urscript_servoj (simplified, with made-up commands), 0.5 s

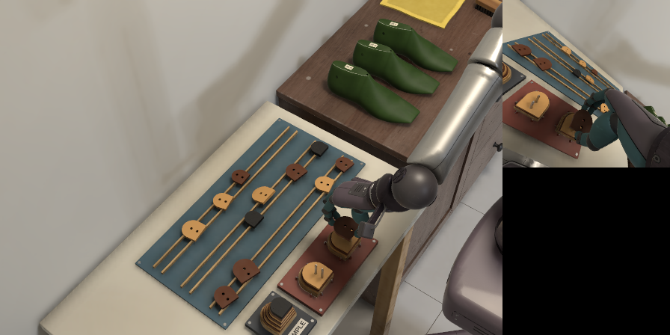R joints 55 80 65 142 35 -72 -76, 388 54 83, 2 0 -100, 100 -2 2, 41, tips 16 18 124, 24 75 125, 6 74 125, -10 43 56, -22 42 51. Torso joints 756. Base. Camera 29 710 1211, 42 -46 -78, -79 -61 -6
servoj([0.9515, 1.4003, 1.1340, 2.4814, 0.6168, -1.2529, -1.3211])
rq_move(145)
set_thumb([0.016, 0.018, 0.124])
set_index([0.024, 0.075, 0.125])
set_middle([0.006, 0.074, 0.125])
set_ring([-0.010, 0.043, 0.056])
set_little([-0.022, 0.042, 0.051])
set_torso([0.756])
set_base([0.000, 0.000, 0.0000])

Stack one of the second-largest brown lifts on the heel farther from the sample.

servoj([0.9302, 1.4504, 1.0527, 2.4558, 0.5255, -1.2546, -1.2937])
rq_move(184)
set_thumb([0.017, 0.036, 0.121])
set_index([0.023, 0.065, 0.124])
set_middle([0.006, 0.066, 0.123])
set_ring([-0.010, 0.042, 0.056])
set_little([-0.021, 0.042, 0.051])
